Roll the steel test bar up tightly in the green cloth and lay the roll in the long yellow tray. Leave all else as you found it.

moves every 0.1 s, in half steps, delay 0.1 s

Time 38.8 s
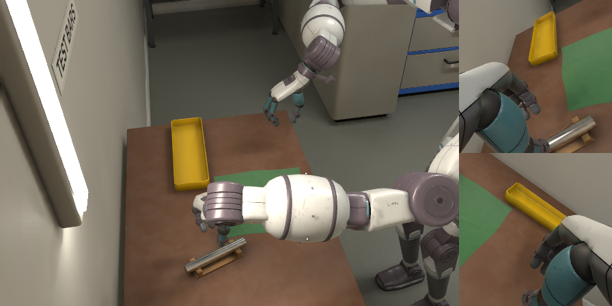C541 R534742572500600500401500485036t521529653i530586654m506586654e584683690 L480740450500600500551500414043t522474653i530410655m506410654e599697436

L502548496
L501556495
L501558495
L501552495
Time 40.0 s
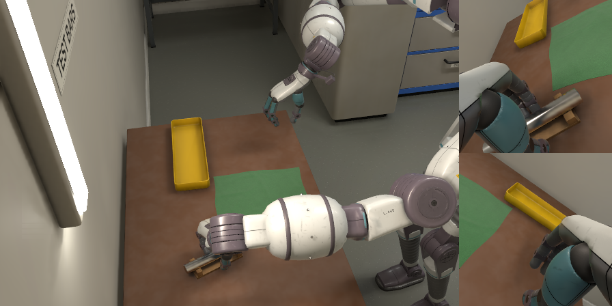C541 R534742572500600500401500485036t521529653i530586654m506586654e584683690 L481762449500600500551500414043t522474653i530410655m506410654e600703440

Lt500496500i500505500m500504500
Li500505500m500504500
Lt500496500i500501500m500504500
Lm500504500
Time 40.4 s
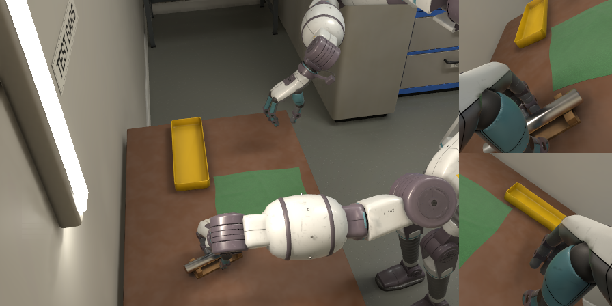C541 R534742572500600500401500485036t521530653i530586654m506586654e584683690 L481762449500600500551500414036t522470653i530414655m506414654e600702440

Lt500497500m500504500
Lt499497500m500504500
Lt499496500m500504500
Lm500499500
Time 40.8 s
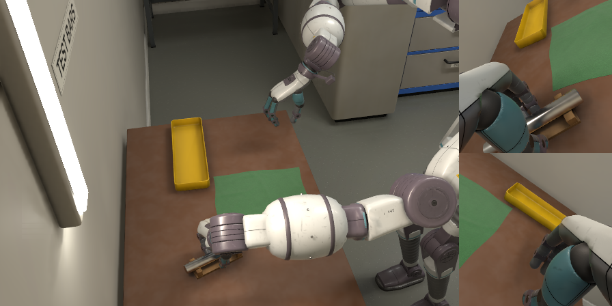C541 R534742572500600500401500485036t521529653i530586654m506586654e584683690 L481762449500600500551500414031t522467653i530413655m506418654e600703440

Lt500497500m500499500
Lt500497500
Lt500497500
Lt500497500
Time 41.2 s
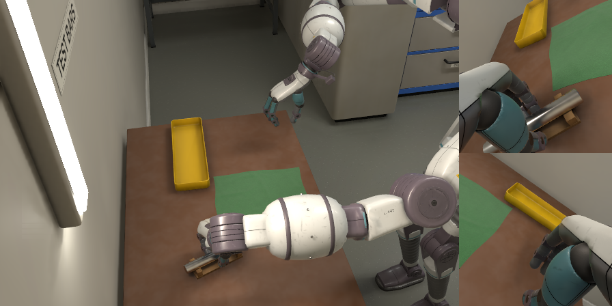C541 R534742572500600500401500485036t521529653i530586654m506586654e584683690 L481762449500600500551500414026t521462653i530413655m506418655e600702440

Lt500497500
Lt500497500
Lt500497500
Lt500497500
Lt500496499i500505499m500502499
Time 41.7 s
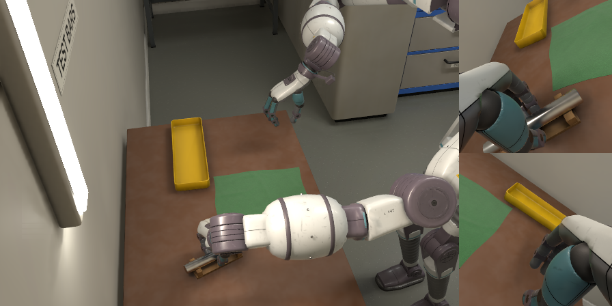C541 R534742572500600500401500485036t521529653i530586654m506586654e584683690 L481762449500600500551500414023t521458653i530413655m506418655e600702440

hold
Lt500496498i500504499m500503499
Lt501495498i500503499m500504499
Lt501494498i500503499
Lt501494498i500503499
L500490500t501493498i500504500m500504499
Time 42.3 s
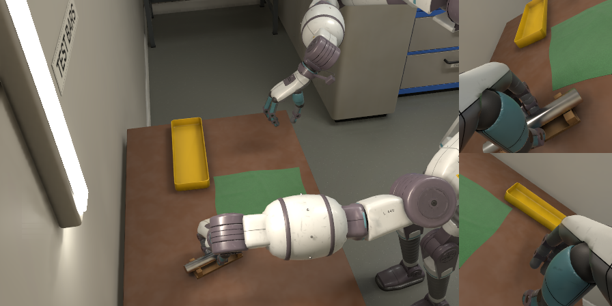C541 R534742572500600500401500485036t521530653i530586654m506586654e584683690 L481762449500600500551500414017t522456652i530418654m506419654e600702440

L500474500t501492498
L502452503t501491498i500505499
L505432509t500490497i500506498m501505498e509488476
L515434522500492500500t500489497i500507498m501506498
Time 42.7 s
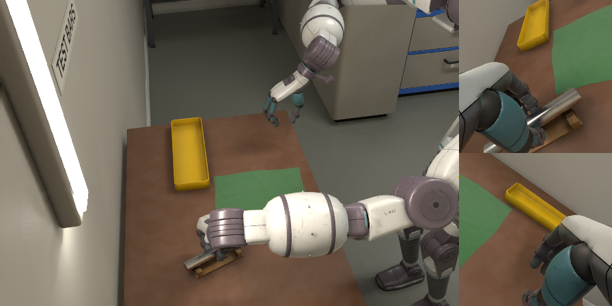C541 R533742572500600500401500485036t521530653i530586654m506586654e584683690 L481756449500600500551500414017t522456652i530419654m505419655e600702439

L527456535500476500500t500488496
L539482551502466499500
L547496561502464499500t501487496i500508498m500507498
L550498566501462502500t501486495m500507497
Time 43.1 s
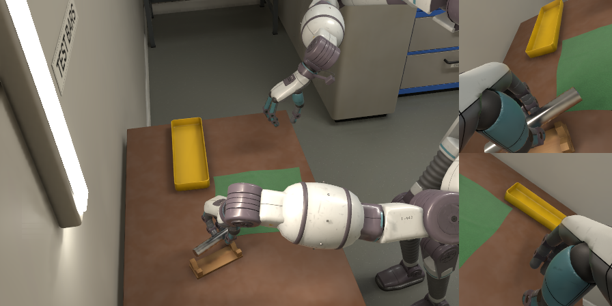C541 R534742572500600500401500485036t521529653i530586654m506586654e584683690 L488750458501600500566499424016t522455652i530419654m506419655e610708433

L551500568501462502500
L551502568503462501500t501484495i500510498m500508497
L549502569502462499500
L550504566502462499500t501483494i500511497
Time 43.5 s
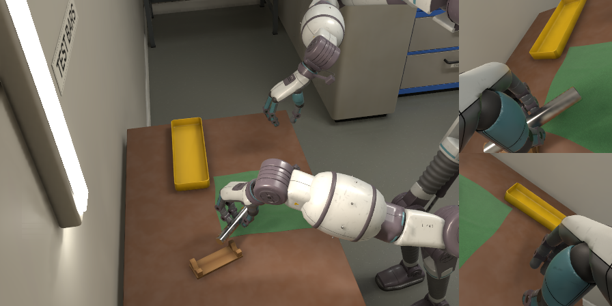C541 R534742572500600500401500485036t521529653i530586654m506586654e584683690 L498750472500600500584500446015t522455652i530419654m506420655e623720431

L550504566500464500500t501481493i499512496m501509496
L551502568500464500500
L549502569500462500500t502479492i500513496m500510496
L549502569499462498500
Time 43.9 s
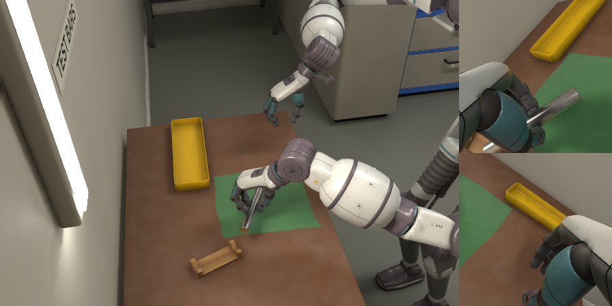C541 R534742572500600500401500485036t521529653i530586654m506586654e584683690 L509751486500600501596500471015t522455652i529420654m506420654e632729434

L549504569499462498500t502477492i500514496m500510496
L549502569500462500500
L548502567500464500500t502476491i499515495m501511496
L543500558497468499500
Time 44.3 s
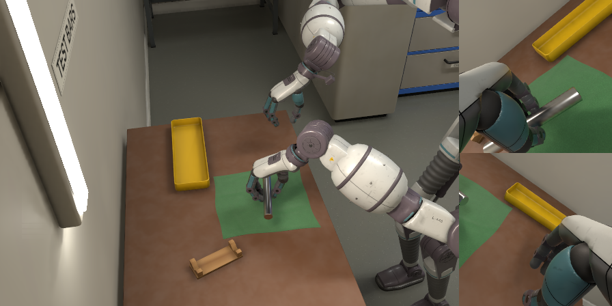C541 R534742572500600500401500485036t521529653i530586654m506586654e584683690 L519753500499600501600501499015t522455652i530420654m505420654e637738444

L532500544497476499500t502475490i500517495
L519500528499486498500t502474489i500517494m501512495
hold
Lt502472489i499518494m500513495
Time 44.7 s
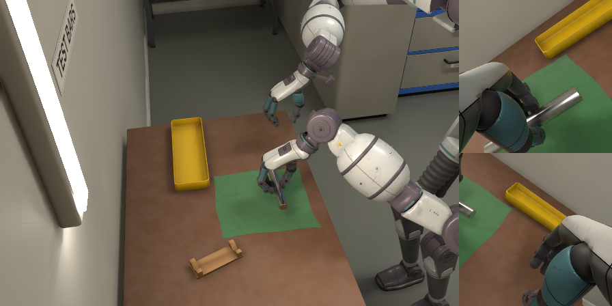C541 R534742572500600500401500485036t521529653i530586654m506586654e584683690 L525753508499600501599501515014t522455652i530420654m506420655e639744453

L502496499
hold
L501504502
L498520504498502501500
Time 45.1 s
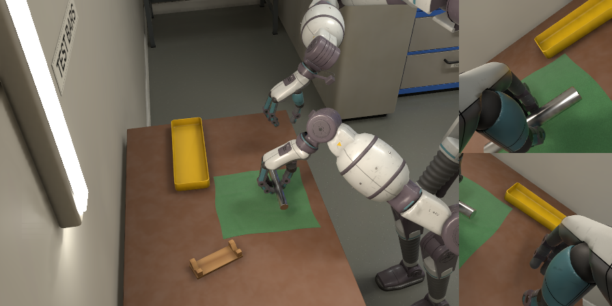C541 R534742572500600500401500485036t521529653i530586654m506586654e584683690 L525753508500600501599500515014t522455652i529420654m505421655e639744453

L496534505
L495540503500502500500
L497538502500502500500
L499532503
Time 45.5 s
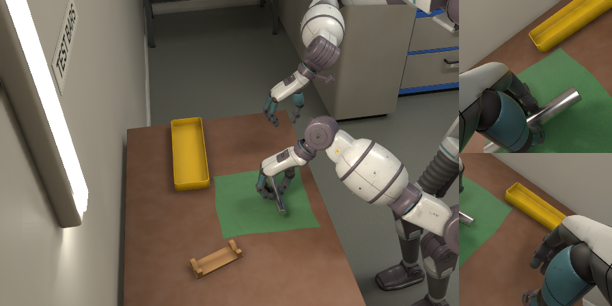C541 R534742572500600500401500485036t521529653i530586654m506586654e584683690 L524761508500600500599500513014t522455652i529420654m505421655e641745454

L501520502
Lt503470488i500518494m501512496
hold
hold
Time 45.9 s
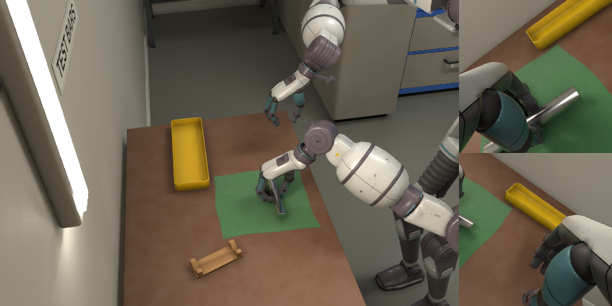C541 R534742572500600500401500485036t521529653i530586654m506586654e584683690 L524764509499600500599501513013t522454652i530420654m506421655e643746454

hold
L503512501t503475490i500516495m501510496
Lt501491496i500507498m500503498
Lt500509500i500497500m500496499
Lt499516501i500494501m500493500
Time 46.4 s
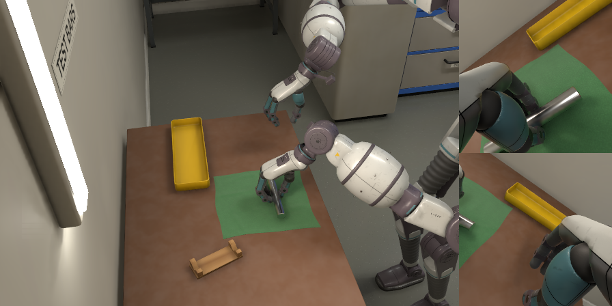C541 R534742572500600500401500485036t521529653i530586654m506586654e584683690 L524764509499600500599501513014t522454652i530420654m506420654e643746454

Lt500517502i500493501m500493501
Lt500517502i500492501m500494501
L502512499t500514501i500493501m500497500
Lt500514501i500493501
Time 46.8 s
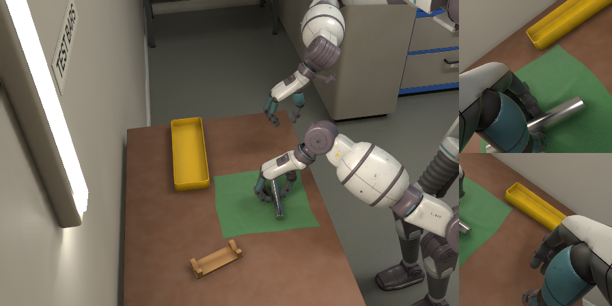C541 R534742572500600500401500485036t521529653i530586654m506586654e584683690 L523764509499600500599501513028t521464652i530417654m506414654e643746454

R497506499 L502504499t500512501i500494501
R497518499 L503490501t500506501i500496501m500498501
R499526487 L504468495t500494500i500502500m500501500
R500528468500496500500 L507446489500502500500t501483498i500509498m500504499e486484480
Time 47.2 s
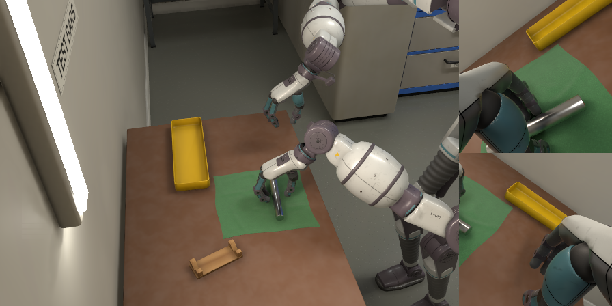C541 R534744572500600500401500485036t521529653i530586654m506586654e584684690 L524763509500600500599500513045t521477653i530411655m506412654e642746454

R502528443500492500500 L520452467500504500500t501477496i500514497m500507498
R503524425500488500500 L540474438499508498500t500502501i500498501m500500501
R505522412500486500500e464554433 L554496418501512497500m500498501
R504518410501486502500e462548430 L559500410502514499500t499511502
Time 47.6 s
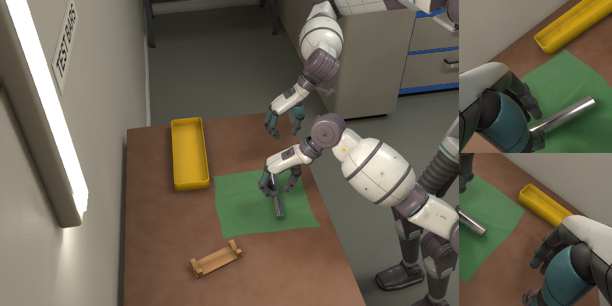C541 R534750562501600500402501480036t521529653i530586654m506586654e580693682 L528755502499600500600501510020t522459651i530421653m506416653e644743447

R503516417501488502500 L557500414502512499500
R504516431500490500500 L551502424502510499500
R501510449498492501500 L539502440502508499500
R501508465498494501500 L527502459500506500500
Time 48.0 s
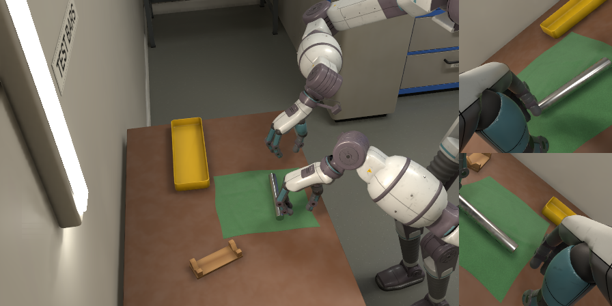C541 R534753544500600501404500471036t521529653i530586654m506586654e573703667 L540754484499600500600501501036t521470653i530414655m506414654e660739432

R500506479500496500500 L517500477
L507500492
R501500497
hold
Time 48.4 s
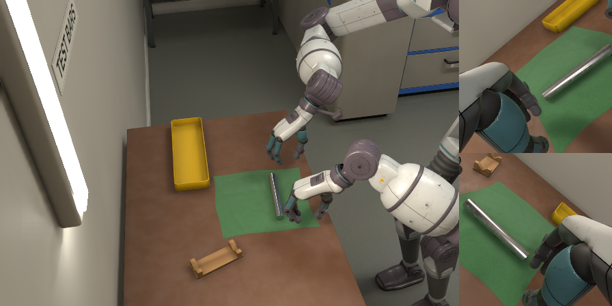C541 R534754539500600501405500468036t521529653i530586654m506586654e571706663 L544754479499600500600501498036t521470653i530414655m506414654e666737427

hold
hold
R502510496500504500500 L500510504499496498500
R506520490500508500500 L500520512499492498500
R508530486499510498500 L500530521500490500500
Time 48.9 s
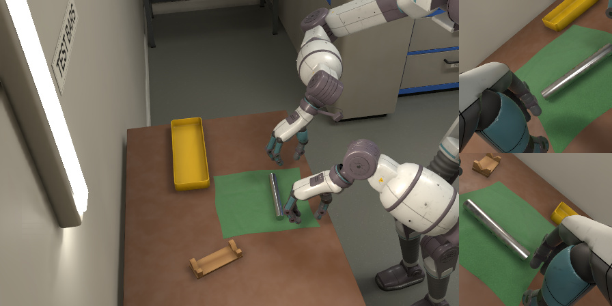C541 R535756538500600501405500470036t521529653i530586654m506586654e571706662 L544756479500600500600500500036t521470653i530414655m506414654e666737427

R508532486500512500500e501524478 L500532521500488500500
R506534490500508500500 L502534515
R504530495 L500530507500496500500
R502526499 L499526503
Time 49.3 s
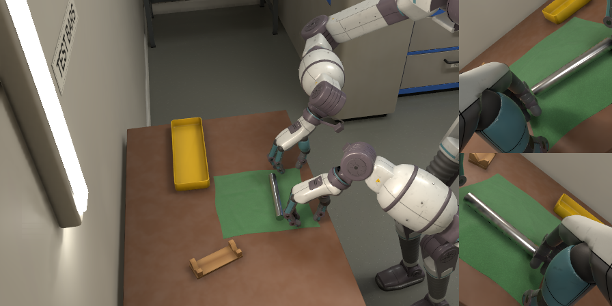C541 R536762536501600500403501476036t521529653i530586654m506586654e572711658 L544762483500600500600500506036t521470653i530414655m506414654e667742433

R500522500 L501522502
R500514500 Li500499500
L502518499
hold
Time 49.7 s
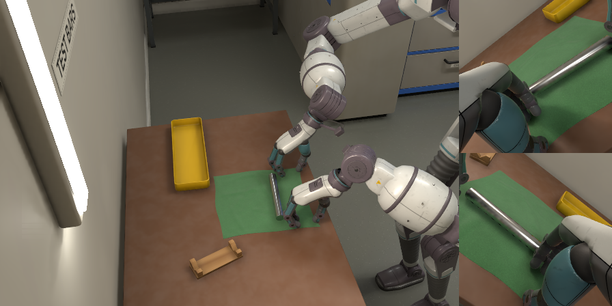C541 R537765536500600500403500476036t521530653i530587654m506586654e573712658 L544764483499600501600501507035t521469653i530414655m506414654e668742434

Ri500501500m500501500 L500518500t500502501
R497510499t501504500i500498500m500499500 Lt500500501i500501500m500501500
R495508499t501509498i500495499m500497499 L497514499t500498500i500502500
R492508498t502515497i500491498m500495499 L493510500t501492499i500506499m500503500
R490508499t501514497i500491498 L490510499t502485497i500510498m500505499
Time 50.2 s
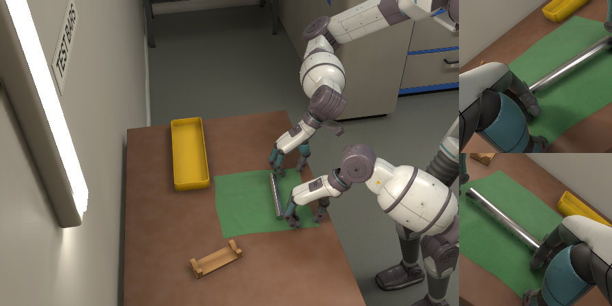C541 R537765536501600500403501476033t521532653i530586654m506585654e573713658 L544764483500600501600500507034t521469653i529414655m506414654e667742434

R492506498t500509498i500492499m500497500 L492510498t502484496i500511498m500505499
R495506499t500505499i500494500m500498500 L493508500t501487497i500508498m500504499
R495504499t500504499m500498500 L495508499i500506499m500503500
R495504499t500504499i500496499m500497500 L495506499t500496499m500503500
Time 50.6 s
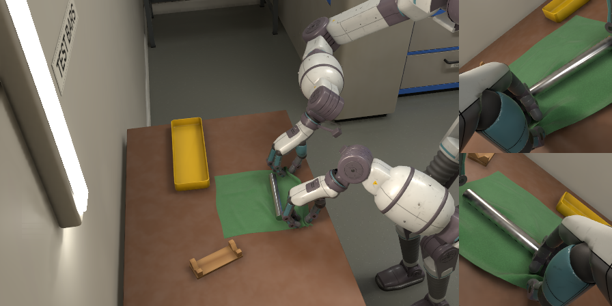C541 R535765535500600500403500476011t522547650i529577652m506579653e573713657 L542764483500600501600500507010t523453650i529424652m506421653e666742434

R493504500i500496499m500497500 L495506499t500497499i500504499m500502500
R493504500t500503500m500497500 L493506500t500497499m500502500
R493504500i500497500 L493504500t500497500i500503500
R493504500t500502500i500498500m500499500 L493504500m500501501
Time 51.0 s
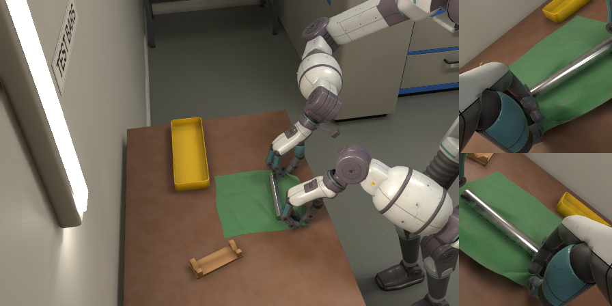C541 R533766535500600500403500476003t523550649i529572652m506575652e572713657 L541764483500600500600500507002t523449649i529429651m506425652e665742434

R493502500t500503500i500498500m500499501 L492504498t500497500i500502500
Ri500498500m500498501 Lt500496499i500503500m500502501
R497504499t500504499i500497500 Lt500495499
Rt500505499i500496499m500498500 Li500504499m500501500
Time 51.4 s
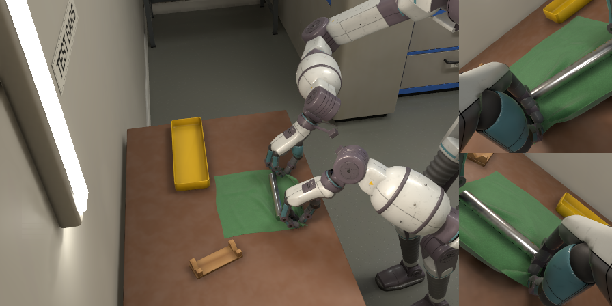C541 R532765535500600500403500476000t523552650i529571652m506572652e572713657 L539764483500600500600500507000t523449650i530431652m506428652e664742435

Ri500496499m500498500 Lt500493498i500504499m500502500
Ri500495499
Rt501506498m500498500 Lt501493498i500505499
Rt501507498 Lm500501500
Ri500495499m500498500 Lm500501500
Ri500494499 Lt501492498i500506499
Rt501508497i500494498 Lm500501500
R500506500t501509497i500494498m500498499 Lt501491497i500506498m500502500
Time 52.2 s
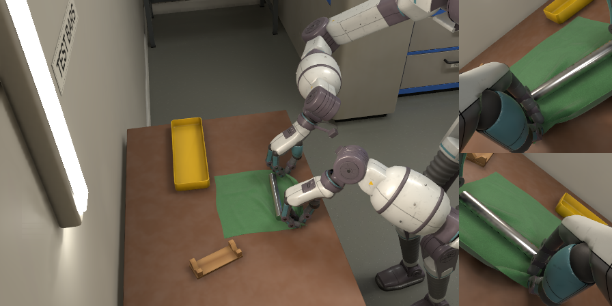C541 R532765535500600500403500476000t522551651i530569653m506569653e572713657 L539764483500600501600500507000t522449651i530432653m506431652e664742435

Ri500494498 Li499507498
Lt501490497m500502500
hold
hold
Lt502489496i500508497m500502499
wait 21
R500500500 L502502499
R503494501 L504496500
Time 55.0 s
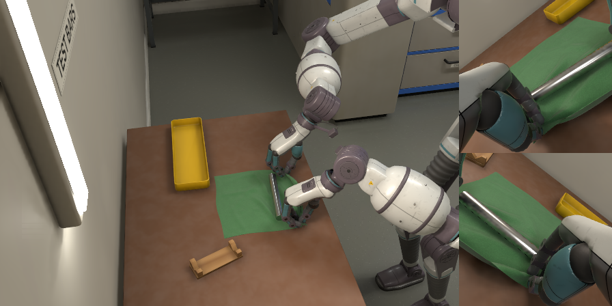C541 R532765535500600500403500476000t522551651i530569653m506568653e572713657 L539764483500600501600500507000t521448651i530433654m506433653e664742435

R513492502e497494502 L513494502e504494491
R524494505i499493498e500494504 L523494503
R529498506 L530498504
R532500507 L534500503
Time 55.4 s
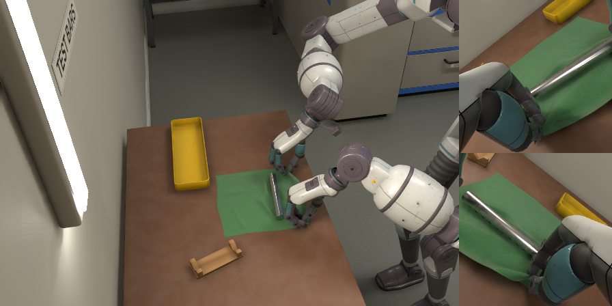C541 R535764536500600500403500476000t522552651i530569653m506568653e572712657 L542763483500600500600500507000t521448651i530433654m506433653e665742433

R534502506t501509497 L534500503
R534502506 L534502503
R532500507m500498500 L532502503
R532502507i500492497 L532502503
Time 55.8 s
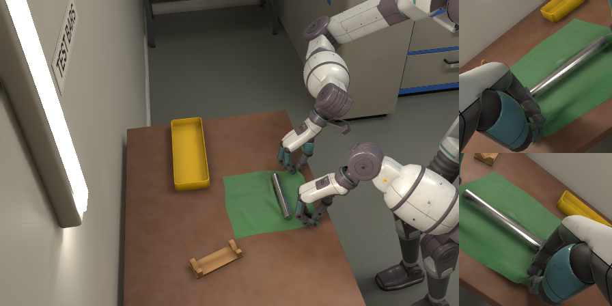C541 R542764537500600500403500476000t521552651i529570654m506568652e574713659 L549763484500600500600500507000t521448651i530433654m506433653e671742432

R531502505 L530502504
R526502506t502509497 L527500503
R515500503 L517502502
R505502501m500498499
